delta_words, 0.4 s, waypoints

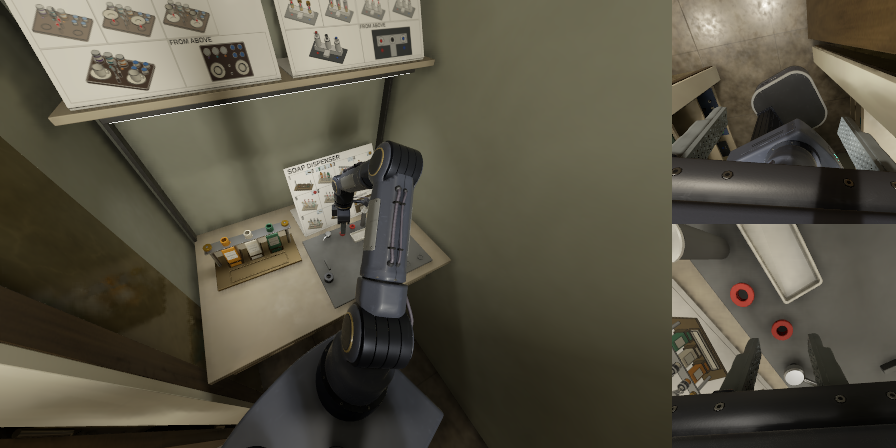R 29 709 617, 0 100 -1, 0 -1 -100, 46. L -411 388 -215, 0 100 0, -19 0 98, 110. Base. Head -45 48. Camera 778, 0 75 66, 100 0 0

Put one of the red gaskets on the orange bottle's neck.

R down 39 away 2 tipaway 0 L right 0 B500500500
